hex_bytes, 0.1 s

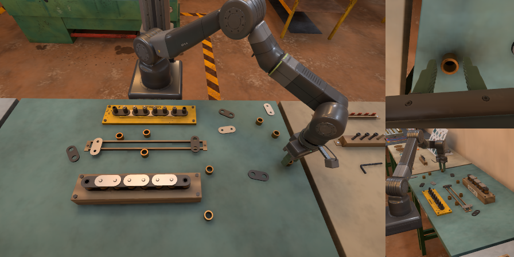R 380 601 318, 0 100 0, -93 0 -37, 39. Base. Camera 626, 4 80 60, 100 -5 0

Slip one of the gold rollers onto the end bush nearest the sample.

80280380D800800800A56800800800
